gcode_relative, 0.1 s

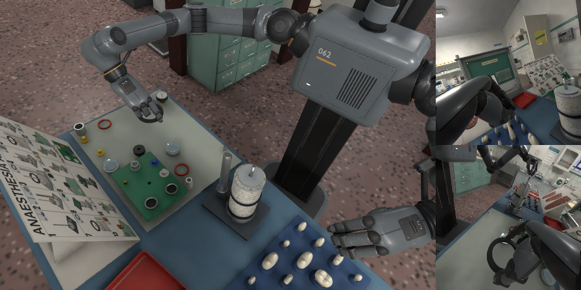R 473 -420 112, -24 2 -97, 19 98 -3, 49, tips 17 3 124, 28 92 126, 6 45 63, -14 43 56. L 529 177 235, 23 -53 -82, -84 32 -44, 0, tips 16 -38 123, 24 -49 124, 6 -50 124, -13 -51 121. Base. Camera 849 101 723, -53 -35 -77, -62 78 7

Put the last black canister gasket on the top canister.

T1 G91 G1 X2.5 Y20.5 Z12.3 A0.3 B-0.2 C-1.0 S34.4
